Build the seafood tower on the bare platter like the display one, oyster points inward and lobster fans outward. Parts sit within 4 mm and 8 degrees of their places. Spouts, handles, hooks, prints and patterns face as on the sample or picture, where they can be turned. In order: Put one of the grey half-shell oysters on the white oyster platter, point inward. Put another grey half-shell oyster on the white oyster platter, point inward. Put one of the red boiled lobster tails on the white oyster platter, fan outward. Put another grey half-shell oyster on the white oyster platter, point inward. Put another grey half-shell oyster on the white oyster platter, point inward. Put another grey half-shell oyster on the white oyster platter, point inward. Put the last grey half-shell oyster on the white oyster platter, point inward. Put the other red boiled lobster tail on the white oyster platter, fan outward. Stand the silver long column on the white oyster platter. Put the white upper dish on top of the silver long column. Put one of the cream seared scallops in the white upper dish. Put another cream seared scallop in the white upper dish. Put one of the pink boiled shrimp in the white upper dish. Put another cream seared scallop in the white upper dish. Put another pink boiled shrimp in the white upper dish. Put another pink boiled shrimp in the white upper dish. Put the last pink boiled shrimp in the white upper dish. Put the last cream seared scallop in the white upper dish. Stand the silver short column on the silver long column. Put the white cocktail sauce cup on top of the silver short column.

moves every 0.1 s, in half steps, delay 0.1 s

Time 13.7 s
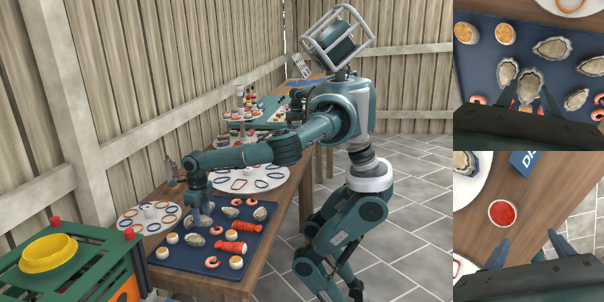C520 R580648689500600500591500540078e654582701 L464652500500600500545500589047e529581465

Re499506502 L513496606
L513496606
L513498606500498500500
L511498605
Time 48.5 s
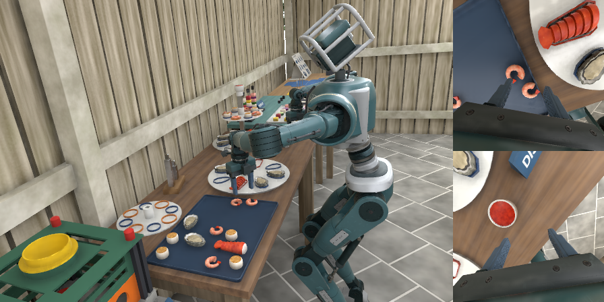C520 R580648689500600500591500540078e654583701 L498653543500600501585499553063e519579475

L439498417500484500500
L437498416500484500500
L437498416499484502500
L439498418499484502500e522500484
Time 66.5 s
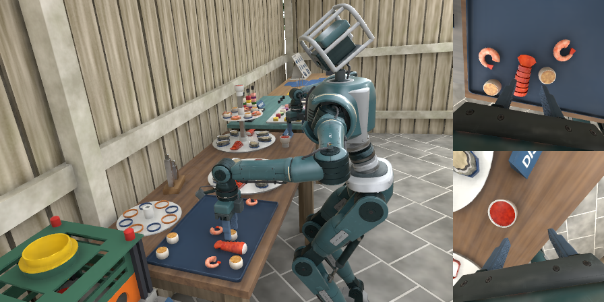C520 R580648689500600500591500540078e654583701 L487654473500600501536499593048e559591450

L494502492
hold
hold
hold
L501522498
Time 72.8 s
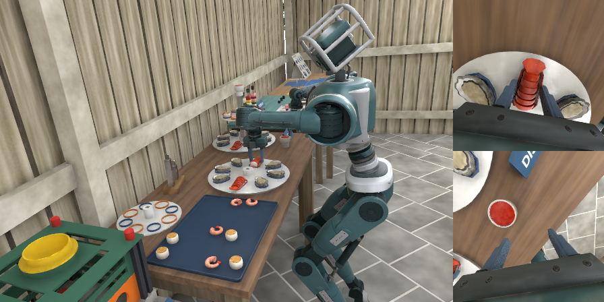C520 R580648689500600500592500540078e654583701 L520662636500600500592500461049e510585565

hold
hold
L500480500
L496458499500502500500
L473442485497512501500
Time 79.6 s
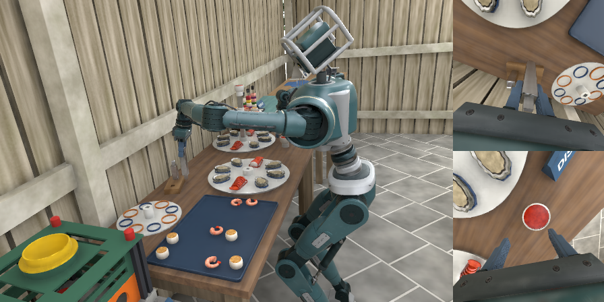C520 R563648687500600500592500539078e637583699 L439627591479598504484500401026e482570521

L597492524500510500500e504480493
L598494522501510498500e504480499
L598494522501512498500
L599494525500512500500
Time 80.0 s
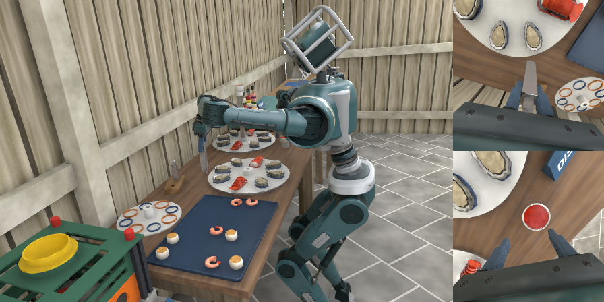C520 R563648687500600500592500539078e637583699 L463625597480598505475500403026e483565520

L597494524500510500500
L600496523500510500500
L598496522501510498500
L596498523499512497500
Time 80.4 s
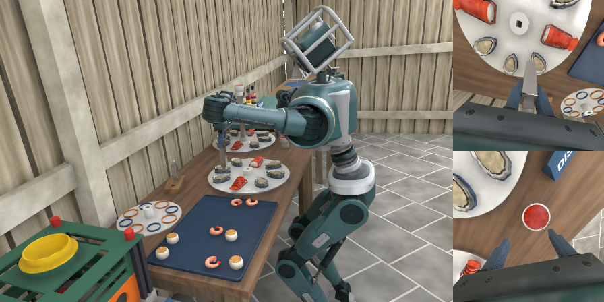C520 R563648687500600500592500539078e637583699 L485624603480598507467500406026e484563526

L590498522498512499500
L570500517500508500500e509484537
L549502510500504500500
L526502504
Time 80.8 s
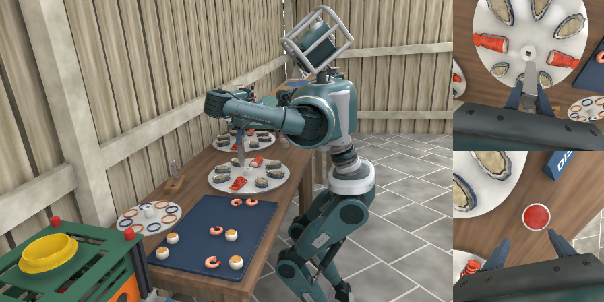C520 R563648687500600500592500539078e637583699 L503624607481598508460500408026e486560534

L508500503
hold
hold
hold
L500502500
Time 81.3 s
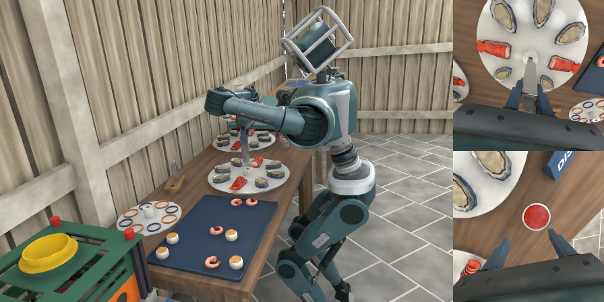C520 R563648687500600500592500539078e637583699 L505625608481598508460500408026e486560535

L502506501500502500500
L504508499
L504508499
L502510501
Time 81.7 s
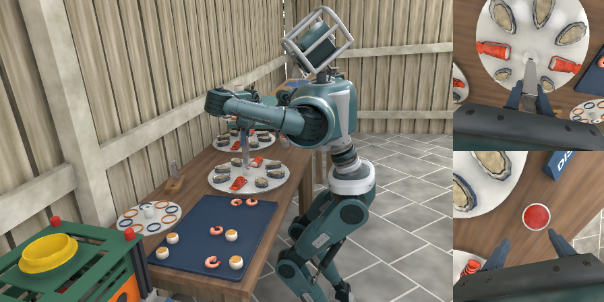C520 R563648687500600500592500539078e637583699 L506627608481598508459500409026e485561535

L502510501
L502510501
L500508500
L498510499
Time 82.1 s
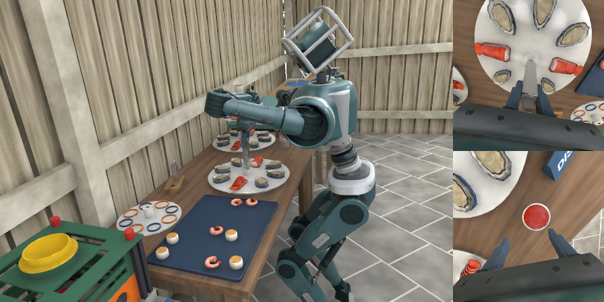C520 R563648687500600500592500539078e637583699 L506629608481598508459500409026e485562536

L498510499
L500508500
L500508500
L500510500
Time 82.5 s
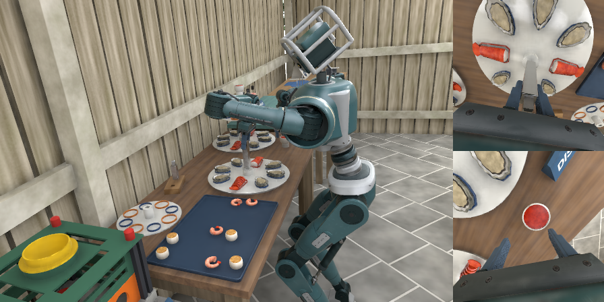C520 R563648687500600500592500539078e637583699 L506631608481598508459500409026e485563536

L500510500
L500510500
L500510500
L500508500
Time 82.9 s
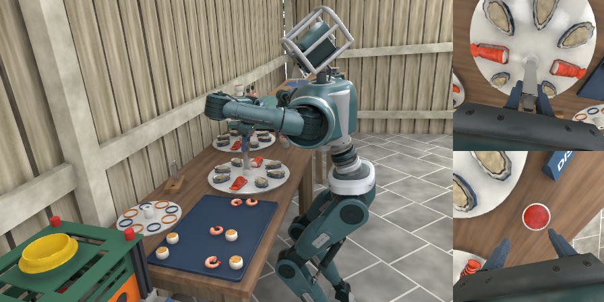C520 R563648687500600500592500539078e637583699 L506633608481598508459500409026e485564537

L500498500
hold
hold
hold
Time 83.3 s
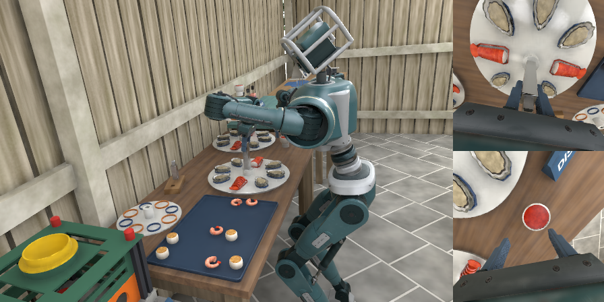C520 R563648687500600500592500539078e637583699 L506633608481598508459500409026e485564537

hold
hold
L500500500500500500520
hold
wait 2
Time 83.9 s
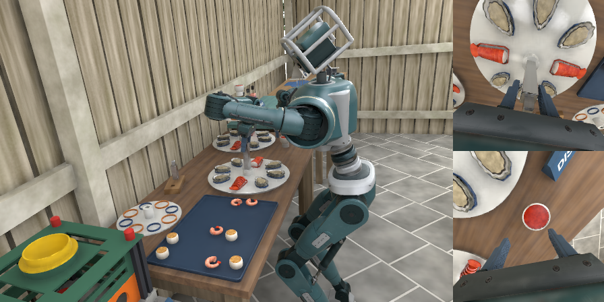C520 R563648687500600500592500539078e637583699 L506633608481598508459500409046e485564537

L500496500
L500480500
L500458500
L500430500
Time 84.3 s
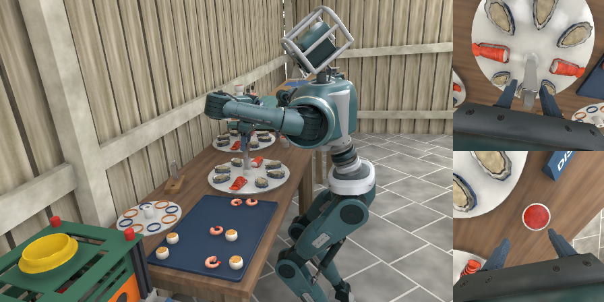C520 R563648687500600500592500539078e637583699 L506629608481598508459500409046e485562536

L495416496500498500514
L468440477500492500500
L439478454500486500500
L423506441500482500500
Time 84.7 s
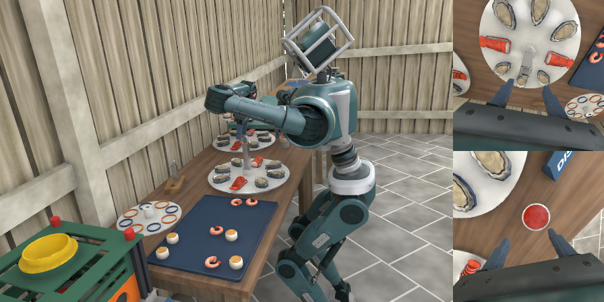C520 R563648687500600500592500539078e637583699 L499616602480598507465500406060e486558527

L421522440500482500500
L421528440500482500500e498520430
L421528440500480500500e503518435
L418528441500480500500e503522440
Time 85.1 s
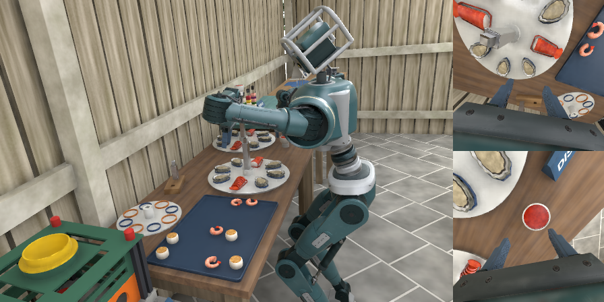C520 R563648687500600500592500539078e637583699 L481622589480598505479500402060e485562511

L420528442500482500500
L420526442499482502500
L421528440499480502500
L421526440500480500500
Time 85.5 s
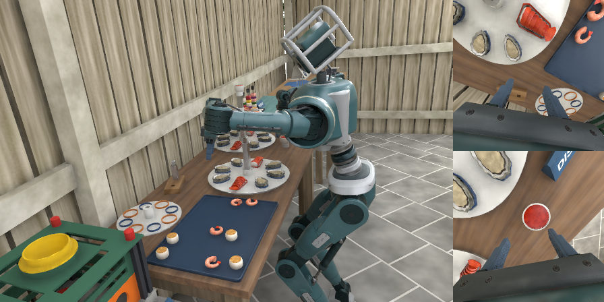C520 R563648687500600500592500539078e637583699 L463628575479598502493500400060e486568500

L421528440500482500500
L420526442500482500500
L420526442500480500500
L420526442499480502500e504510487
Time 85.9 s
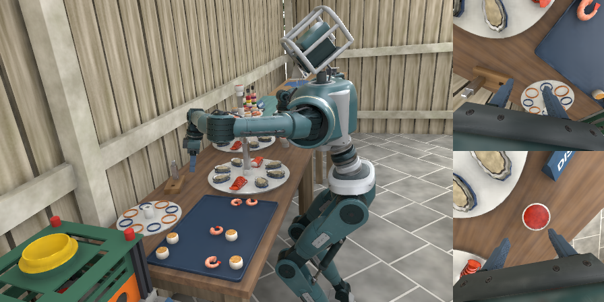C520 R563648687500600500592500539078e637583699 L446634562480598499508500400060e488573494

L421528440499482502500e503508491
L420526442500482500500
L421528440500482500500
L420528442499482502500
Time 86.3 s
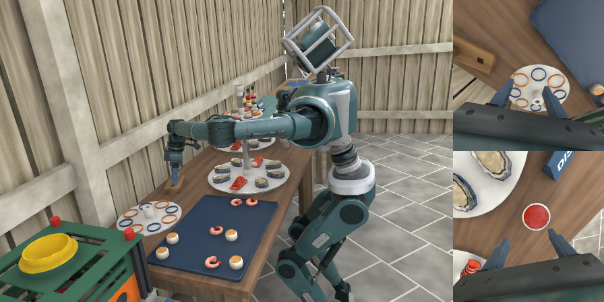C520 R563648687500600500592500539078e637583699 L430639550481598496520500402060e488575494

L420526442501480503500
L422528442501480503500
L427530448500484500500
L444530460500488500500
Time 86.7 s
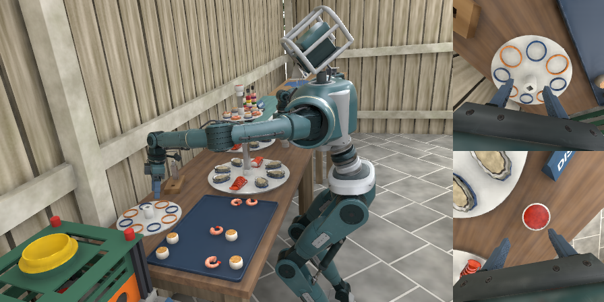C520 R563648687500600500592500539078e637583699 L411647535481598493536500407060e485581500

L467526478499492502500
L484516491499496502500
hold
hold
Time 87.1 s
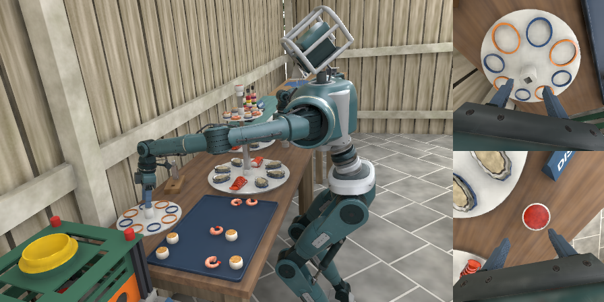C520 R563648687500600500592500539078e637583699 L407651531481598492539500408060e484584504

hold
hold
L497514501
L495530503
L495542503
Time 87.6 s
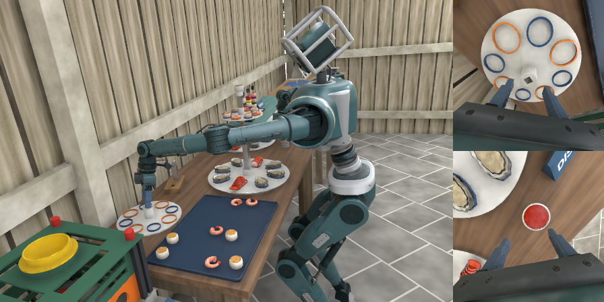C520 R563648687500600500592500539078e637583699 L406653531481598492539500408060e483586505

L497546501
L499538502
L500524500
L502512501
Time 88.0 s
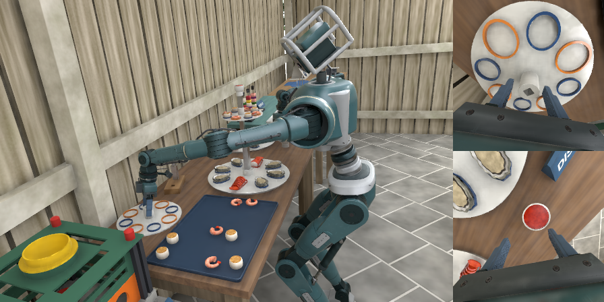C520 R563648687500600500592500539078e637583699 L406661532481598492539500408060e483590507

hold
hold
L500500500500500500460
L500500500500500500460
L500500500500500500460
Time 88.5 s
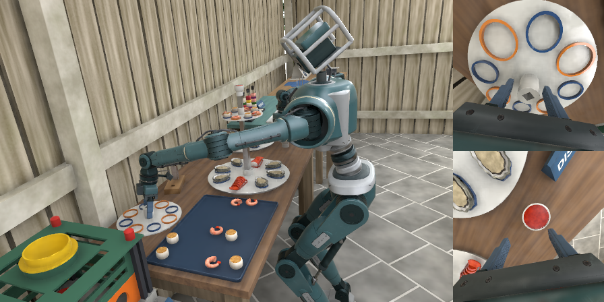C520 R563648687500600500592500539078e637583699 L406662532481598492539500408054e483590507

L500500500500500500460
L500500500500500500460
hold
hold
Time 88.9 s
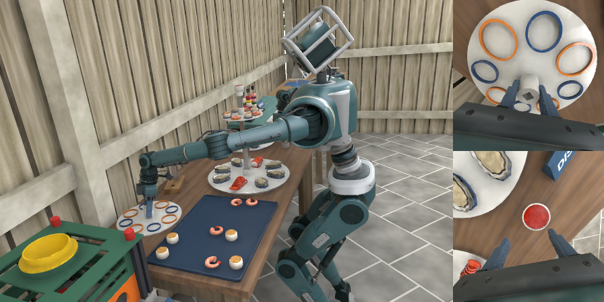C520 R563648687500600500592500539078e637583699 L406662532481598492539500408038e483590507

hold
L499482502
L503458503
L509424509499506502500
L524400516499510502500
L537394527502516501500
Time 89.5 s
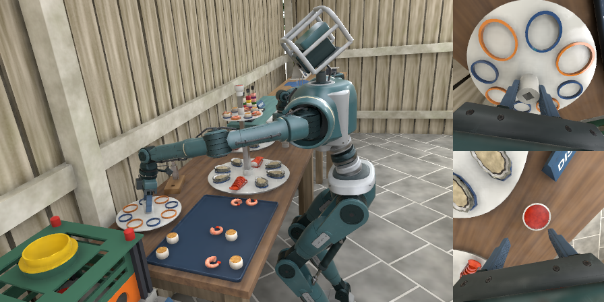C520 R562648687500600500592500539078e637583699 L408652533481598492536500407038e484583502

L549404535500522500500
L561414546500528500500e515454469
L567424552500530500500e518458470
L575434554500532500500e514468477
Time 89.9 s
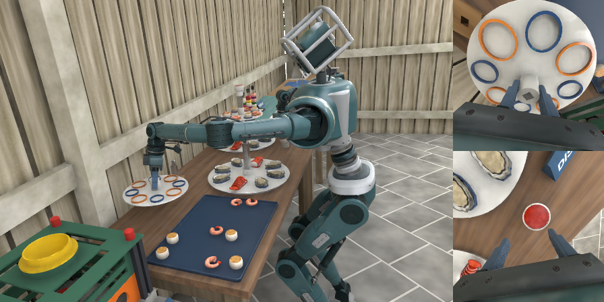C520 R563648687500600500592500539078e637583699 L419632542479598496519500402038e488573494

L579440560500536500500e512474483
L583448561500538500500e511478487
L584454564500538500500e505482497
L584458564500538500500e503480503
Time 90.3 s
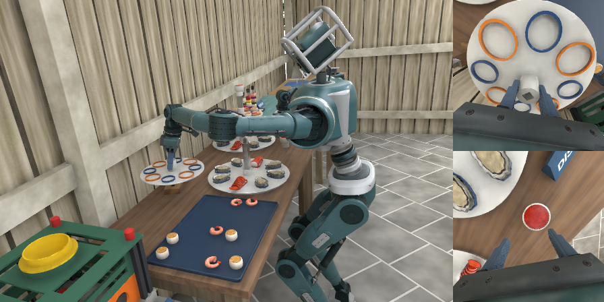C520 R563648687500600500592500539078e637583699 L436621555479598501492500400038e490568492

L584462564500538500500e502480507
L585468562501538498500e500480513
L584468564501538498500
L584468564500538500500
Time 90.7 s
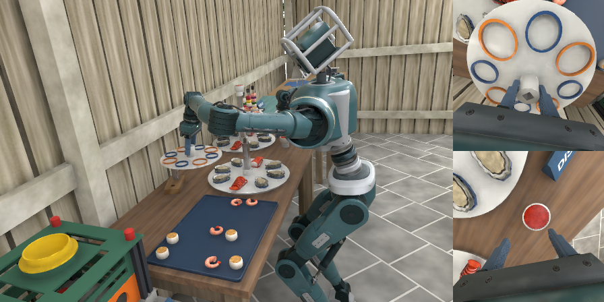C520 R563648687500600500592500539078e637584699 L454614569481598507463500407038e490564495

L586470565500538500500
L585472562500538500500
L583472559500538500500
L583474559500538500500e494478544
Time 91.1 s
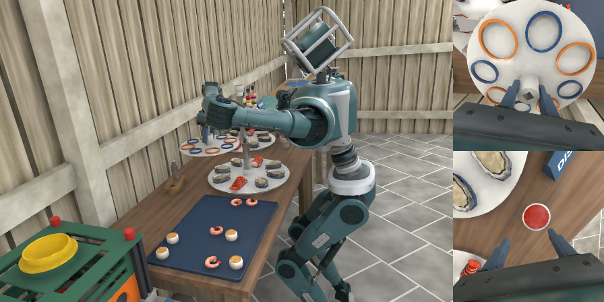C520 R563648687500600500592500539078e637584699 L473608583484598513438500421038e488560503

L585478562502538501500e496474551
L583482561502536501500e496478556
L585486560500536500500e496484562
L583498559500538500500e497490566
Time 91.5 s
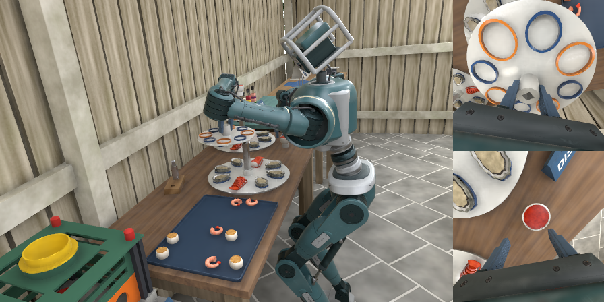C520 R563648687500600500592500539078e637583699 L491604597488598517418500443038e487556515

L577512555500536500500e497496565
L554526539501524498500e497504546
L531532521501512498500
L510520508500504500500
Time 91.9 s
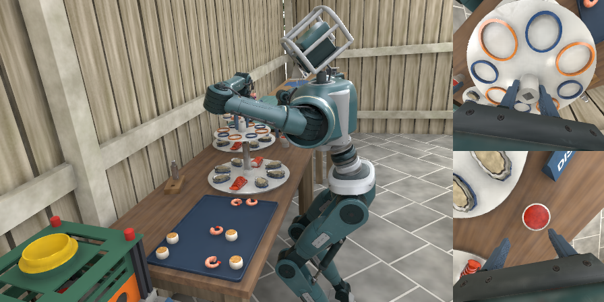C520 R563648687500600500592500539078e637583699 L506609608492598519407500463038e486557526

L502504501
hold
hold
L500496500
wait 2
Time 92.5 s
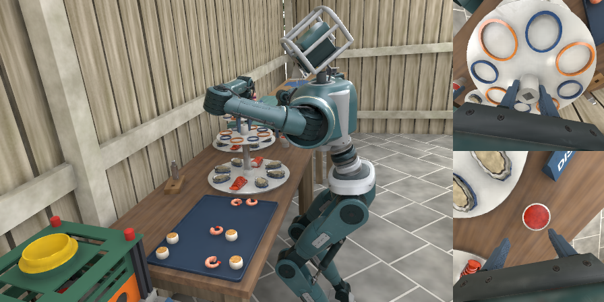C520 R563648687500600500592500539078e637583699 L506611608492598519407500463038e486557527

L503498499
L503502499
L503506499500502500500
L503506499
L500506500
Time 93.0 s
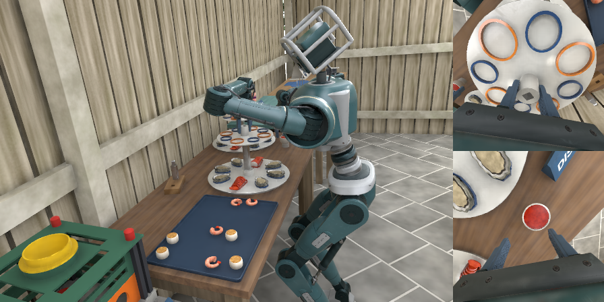C520 R563648687500600500592500539078e637583699 L507613608493598519407500464038e485558527

L500506500
L501508498
L503508499
L500506500
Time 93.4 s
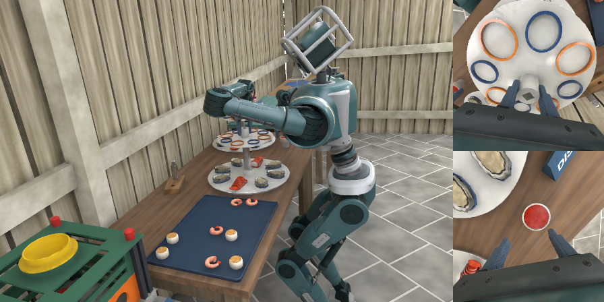C520 R563648687500600500592500539078e637583699 L507615608492598519407500464038e485559527

L500506500
L500506500
L503506499
L503506499
